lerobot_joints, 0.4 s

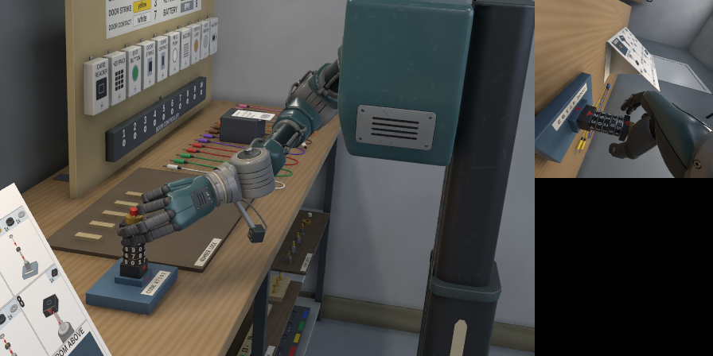R joints 37 49 -89 126 -40 -37 17, 431 18 117, 91 10 -41, -5 99 12, 66, tips 15 6 125, 23 87 125, 7 87 126, -10 40 66, -22 39 59. Torso joints 755. Base. Camera 16 1088 605, 17 -93 -32, -98 -20 6
{"j1.pos": 37.4, "j2.pos": 49.5, "j3.pos": -88.8, "j4.pos": 126.4, "j5.pos": -39.7, "j6.pos": -36.7, "j7.pos": 17.3, "grip.pos": 69, "thumb_x.pos": 15.0, "thumb_y.pos": 6.2, "thumb_z.pos": 124.6, "index_x.pos": 23.4, "index_y.pos": 87.4, "index_z.pos": 125.1, "middle_x.pos": 6.5, "middle_y.pos": 87.1, "middle_z.pos": 125.6, "ring_x.pos": -9.8, "ring_y.pos": 40.0, "ring_z.pos": 65.7, "little_x.pos": -21.7, "little_y.pos": 38.8, "little_z.pos": 59.1, "t1.pos": 754.6, "forward.pos": 0.0, "left.pos": 0.0, "turn_left.pos": 0.0}

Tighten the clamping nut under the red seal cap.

{"j1.pos": 47.7, "j2.pos": 50.1, "j3.pos": -91.6, "j4.pos": 130.9, "j5.pos": -16.5, "j6.pos": -40.2, "j7.pos": 12.2, "grip.pos": 68, "thumb_x.pos": 15.1, "thumb_y.pos": 6.5, "thumb_z.pos": 124.1, "index_x.pos": 22.9, "index_y.pos": 86.6, "index_z.pos": 125.3, "middle_x.pos": 6.6, "middle_y.pos": 87.0, "middle_z.pos": 125.6, "ring_x.pos": -9.9, "ring_y.pos": 40.6, "ring_z.pos": 65.6, "little_x.pos": -21.5, "little_y.pos": 38.8, "little_z.pos": 59.2, "t1.pos": 754.6, "forward.pos": 0.1, "left.pos": 0.1, "turn_left.pos": 0.0}
